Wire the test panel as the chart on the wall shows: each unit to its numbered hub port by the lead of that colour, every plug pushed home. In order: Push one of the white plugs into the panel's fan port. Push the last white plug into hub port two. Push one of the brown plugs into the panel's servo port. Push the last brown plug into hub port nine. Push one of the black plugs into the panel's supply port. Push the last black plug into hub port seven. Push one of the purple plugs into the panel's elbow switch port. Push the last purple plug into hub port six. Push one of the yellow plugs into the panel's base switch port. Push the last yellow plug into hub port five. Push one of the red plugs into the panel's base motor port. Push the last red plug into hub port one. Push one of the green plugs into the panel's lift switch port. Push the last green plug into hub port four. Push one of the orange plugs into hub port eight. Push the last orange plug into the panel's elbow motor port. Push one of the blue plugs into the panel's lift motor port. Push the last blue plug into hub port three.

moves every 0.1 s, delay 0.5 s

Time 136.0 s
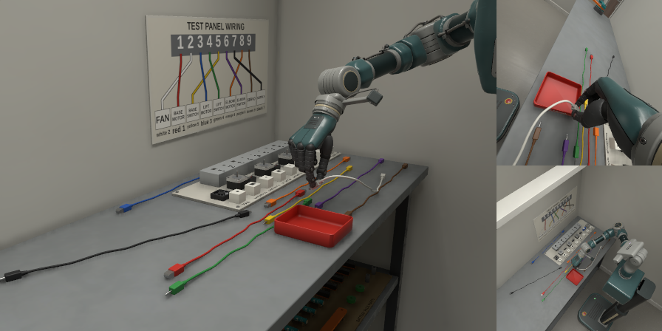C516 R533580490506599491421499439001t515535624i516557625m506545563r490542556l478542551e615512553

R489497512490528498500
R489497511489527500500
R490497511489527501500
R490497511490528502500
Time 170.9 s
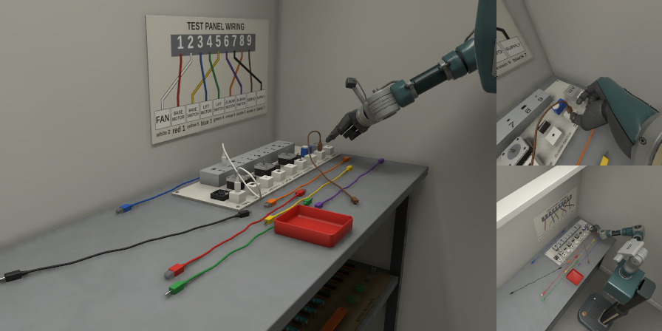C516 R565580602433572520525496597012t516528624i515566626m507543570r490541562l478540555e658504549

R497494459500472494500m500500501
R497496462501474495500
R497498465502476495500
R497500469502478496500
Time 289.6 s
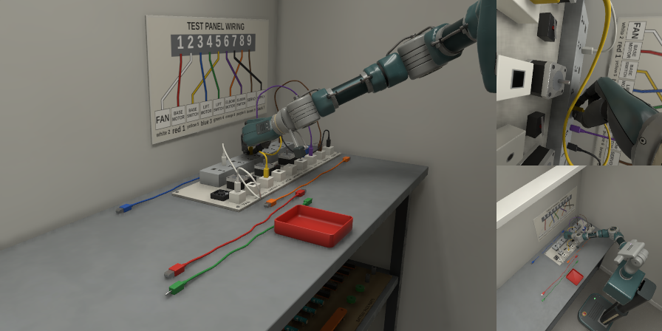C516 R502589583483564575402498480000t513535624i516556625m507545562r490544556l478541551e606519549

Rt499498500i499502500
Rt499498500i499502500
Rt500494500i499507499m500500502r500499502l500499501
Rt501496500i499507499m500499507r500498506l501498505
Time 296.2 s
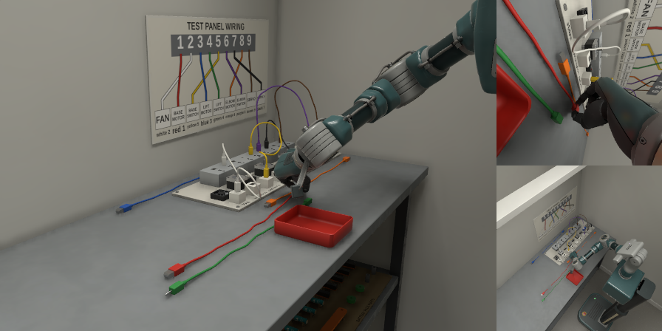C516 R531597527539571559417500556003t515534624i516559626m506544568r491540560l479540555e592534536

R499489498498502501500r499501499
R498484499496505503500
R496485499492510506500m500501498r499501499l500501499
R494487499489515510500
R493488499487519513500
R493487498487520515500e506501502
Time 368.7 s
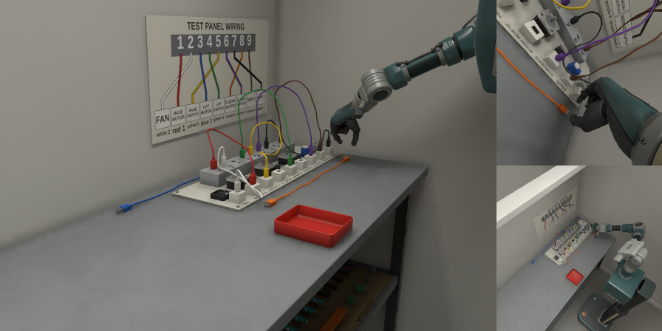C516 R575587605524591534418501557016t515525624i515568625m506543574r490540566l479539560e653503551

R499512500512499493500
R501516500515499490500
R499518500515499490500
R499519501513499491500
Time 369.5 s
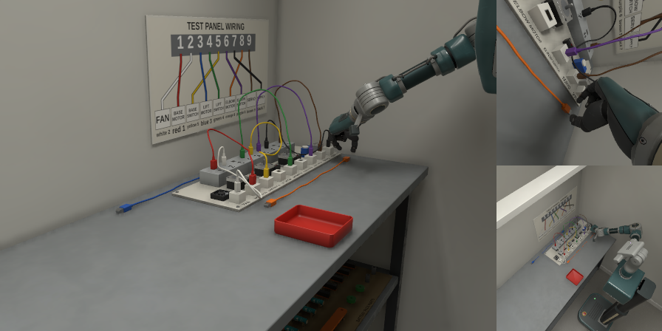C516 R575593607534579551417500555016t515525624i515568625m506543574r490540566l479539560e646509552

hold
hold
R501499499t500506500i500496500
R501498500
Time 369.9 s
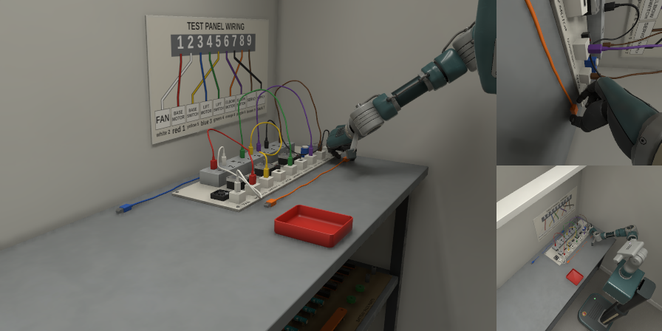C516 R575600607539571559417500555016t515525624i515568625m506543574r490540566l479539560e642514551

Rt500506500
Rt500505500i500495500
Rt500504500
Rt500504500i500495500
Rt500505500i501495500
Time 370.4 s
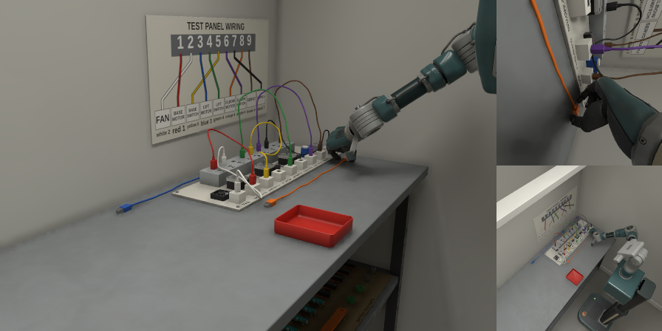C516 R575600607539571559417500555013t515527624i515568625m506543574r490540566l479539560e642514551

R501498499t500502499i500497499
Rt501507498i501493498m500500499r500500498l500500499
R500498499t501511496i501489496m500500497r500500497l500500497
R500494499t501513496i502488496l501500497
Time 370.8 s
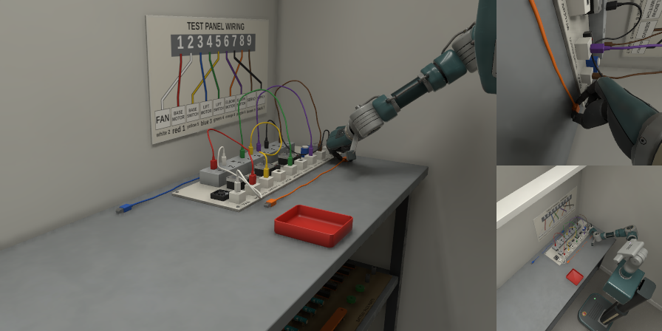C516 R575600608539571559417500555005t515533625i515563625m506543574r490540566l479539560e642514551

R500491498t501514496i502487496m500500497r500500497
R500493498t501513496m500500497r500500497l501501497
Rm500500497
Rm500500497r500500497
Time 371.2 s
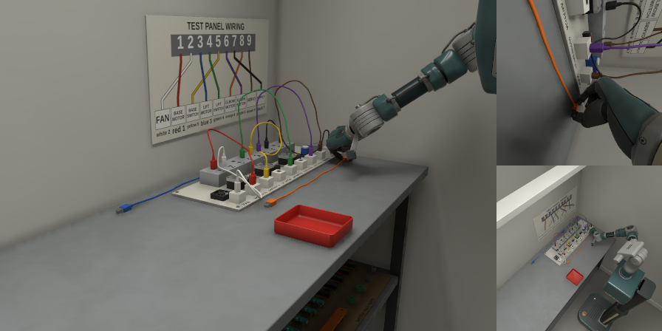C516 R575599608539571559417500555003t515534624i515561625m506543573r490540565l479539559e642514551

R501499499m500500497r500500497l500500498
R501497499
R502491498m500500497r500501497l500500498
R503482496499502501500
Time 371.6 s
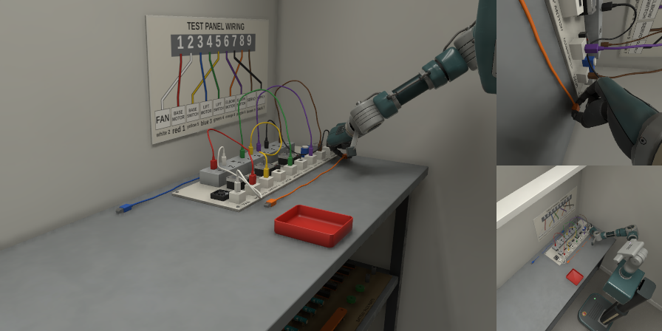C516 R575597608539571559417500555002t515535624i515561625m506543569r490540562l479540556e643513552

R509472493495507504500
R517463489491512507500m500501498r499501499l500501499
R524455485488516510500
R529450481487518513500
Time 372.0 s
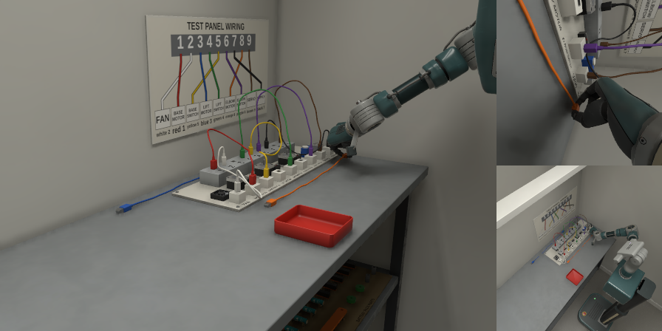C516 R575595608539571559417500555002t515535624i515561625m506544566r491540558l479540553e644512552

R531447480487520515500r500502499l500501499
R532447479487521516500
R532448479488521517500
R530449480489521518500e541471472
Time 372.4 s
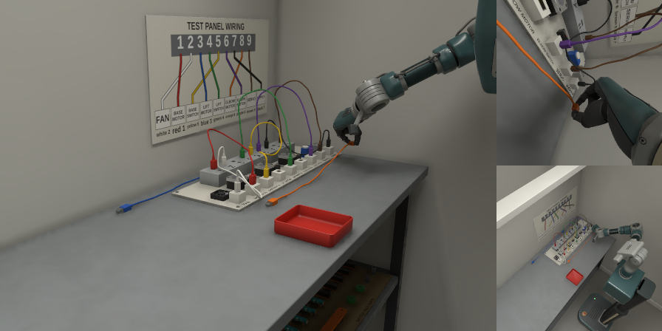C516 R582581603539581543426500568003t515535624i515561625m507544563r490541557l479541552e654502551

R521455483491521519500
R510463487492521520500
R494474493493521520500
R479483499495521520500
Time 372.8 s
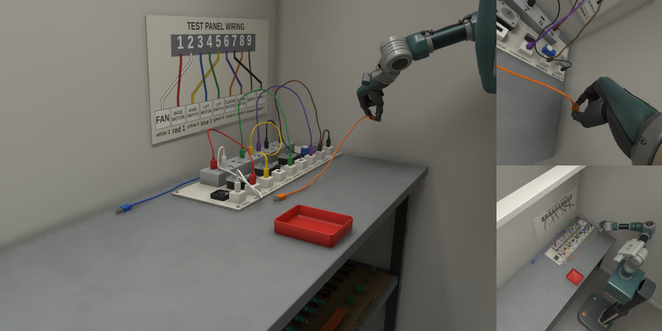C516 R596559593527595517450499586003t515535624i515561625m507545563r490543556l478542551e672486543

R463494506498521520500
R451501510499520520500
R444506511501520520500
R443508511503521520500
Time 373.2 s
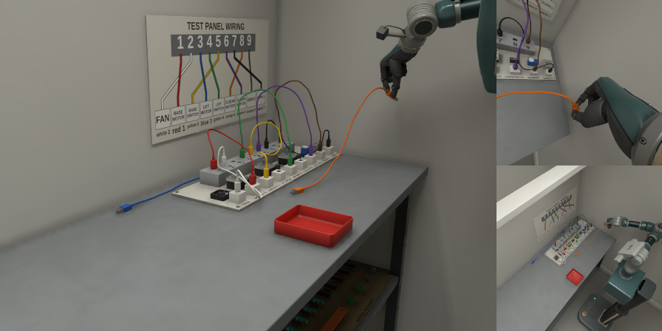C516 R599543587500600501479499598003t515535624i515561625m507545563r490543556l478542551e682480534

R443512510505521520500
R444516510506520520500
R446522510508519519500
R449528511509519518500e445531512
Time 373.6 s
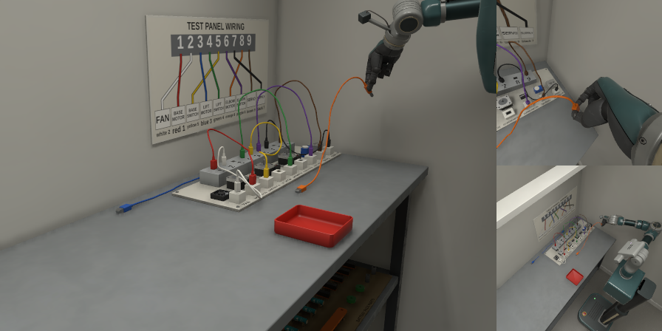C516 R578542592470595503510500599003t515535624i515561625m507545563r490543556l478542551e671487543

R452535513507515514500e444530507
R455539516506510509500
R461542519504505504500
R466542520
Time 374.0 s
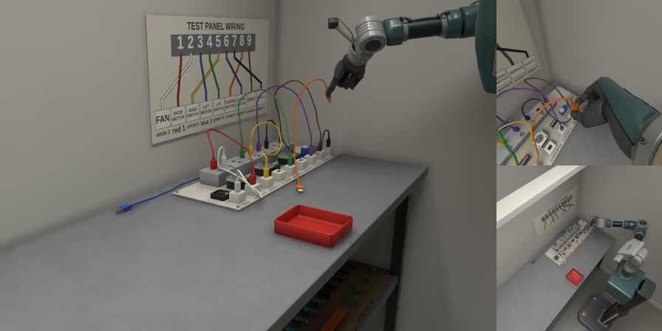C516 R553549598447582523540500592003t515535624i515561625m507545563r490543556l478542551e649499553

R472537518501501501500
R479531514e466516491
R488523509
R494515505
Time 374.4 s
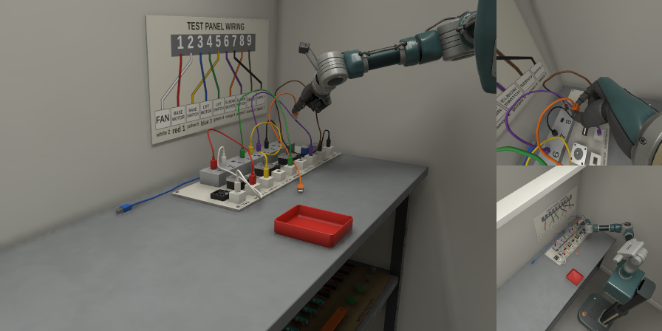C516 R532566606441571538554500584003t515535624i515561625m507545563r490543556l478542551e626512554

R499508501
hold
hold
hold
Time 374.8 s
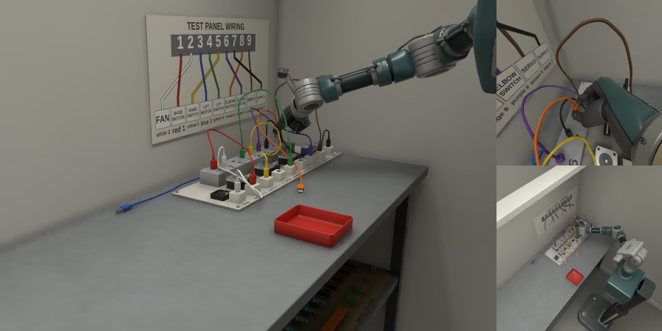C516 R522580612441570539555500583003t515535624i515561625m507545563r490543556l478542551e612520550

hold
hold
R501499500
hold
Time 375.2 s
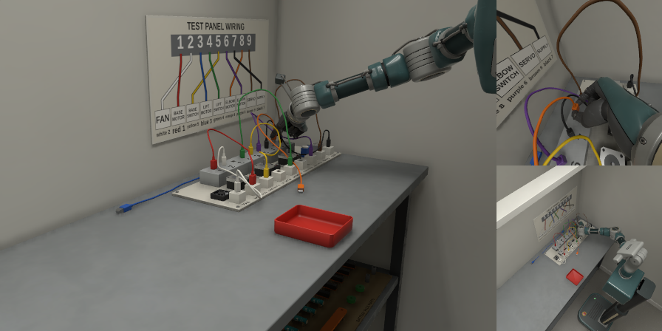C516 R521582613441570539555500583003t515535624i515561625m507545563r490543556l478542551e610521549

hold
hold
hold
R500500498
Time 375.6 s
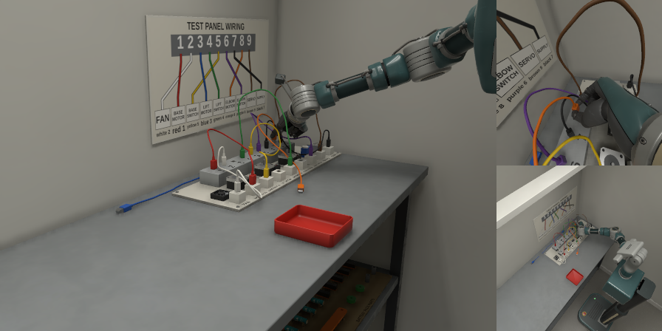C516 R521582613441570539555500583003t515535624i515561625m507545563r490543556l478542551e610521549

R499500497499500500500
R499500497
hold
hold
R501502499
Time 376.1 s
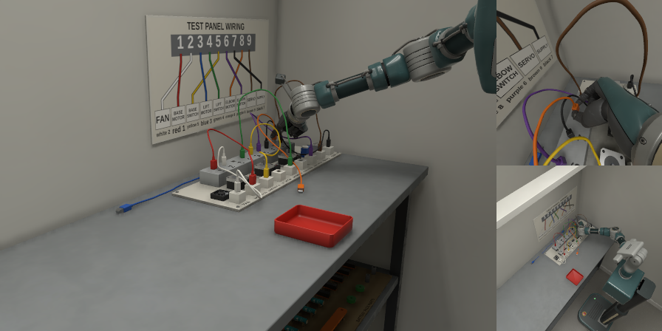C516 R521582613441570539555500583003t515535624i515561625m507545563r490543556l478542551e610521549

R500504499500499499500
R500505498
R500505498500500500500
R501505498
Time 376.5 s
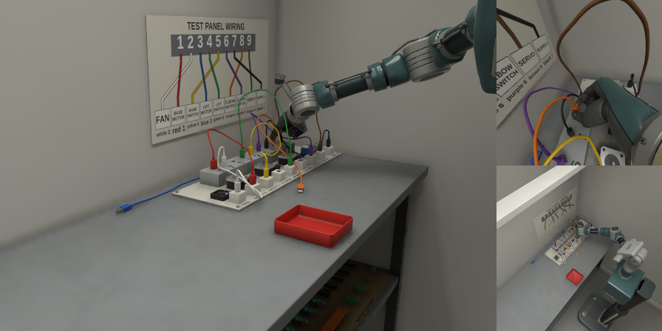C516 R521583613441571539555501583003t515535624i515561625m507545563r490543556l478542551e610521549

hold
hold
hold
R500501499
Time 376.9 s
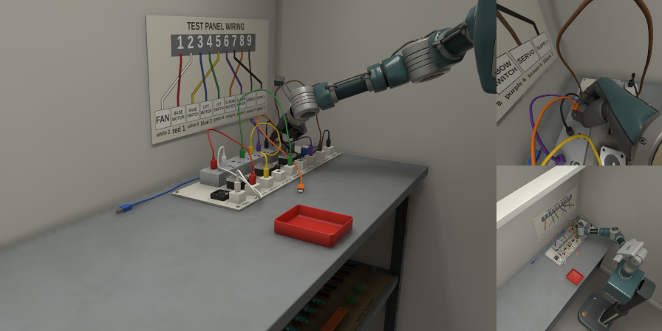C516 R521584613441571538555500584003t515535624i516560625m507545563r490543556l478542551e609522549

R500498498
R500497497
hold
R501500497
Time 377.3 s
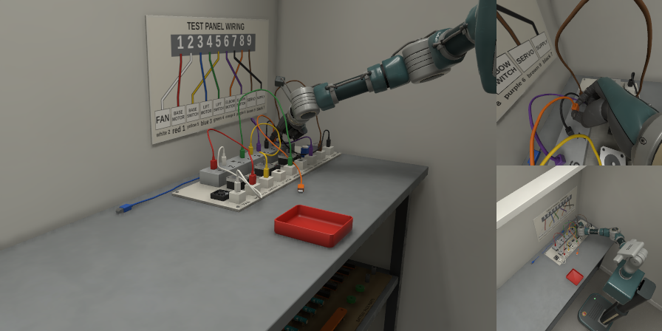C516 R521584613441571538555500584003t516535624i516560625m507545563r490543556l478542551e609522549

R501501498
R501503498
R500504498
hold
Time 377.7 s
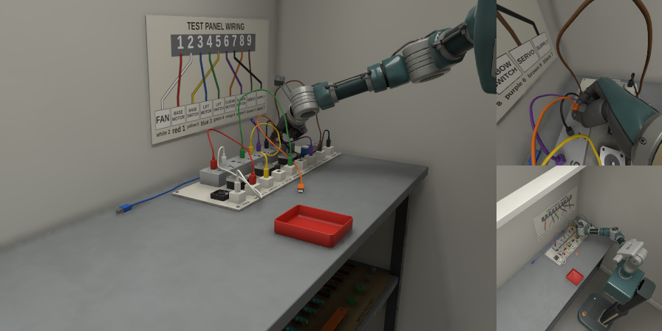C516 R521584613441571538555500584003t515535624i515561625m507545563r490543556l478542551e610522549

hold
hold
R500503498
R500504498
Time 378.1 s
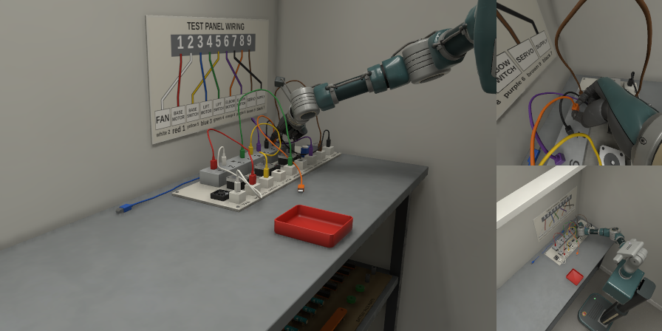C516 R521585612441571538555500584003t515535624i515561625m507545563r490543556l478542551e609522548

R500504498
R500504498
hold
hold
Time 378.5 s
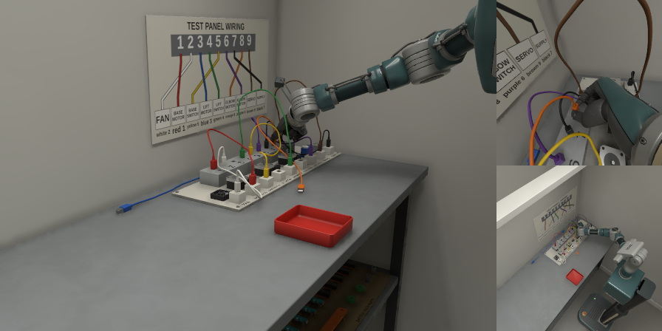C516 R521585612441571538555500584003t515535624i515561625m507545563r490543556l478542551e609523548

Rt501516495i503485495
R500506498t501520493i503480493
R500508498500499499500t501521492i503480492
R500508498501498499500i503479492
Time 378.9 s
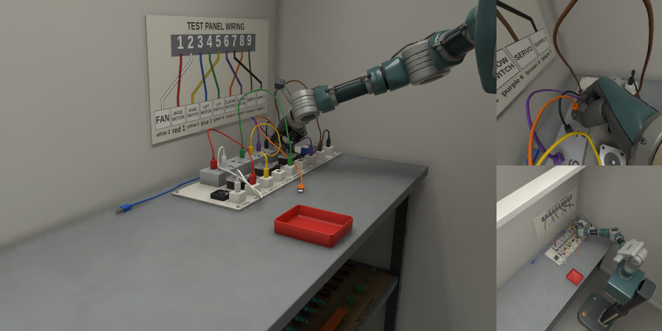C516 R521586612441571538555500584003t516535624i515561625m507545563r490543556l478542551e609523548

R500509498501498499500
R500509498
R500507498
R500507498
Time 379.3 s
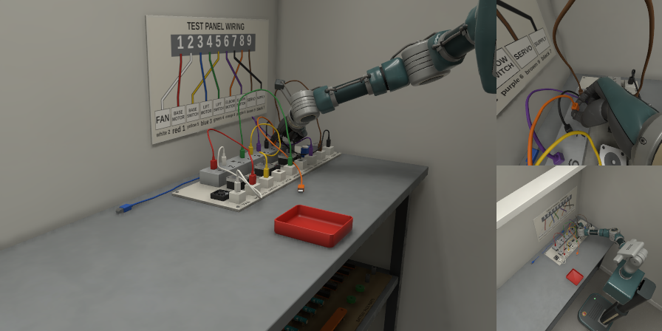C516 R521586612441571538554500584002t516536624i515561625m507545563r490543556l478542551e609523548

R500508498
hold
hold
R500504498t500518493i503482493r500500501l500500501
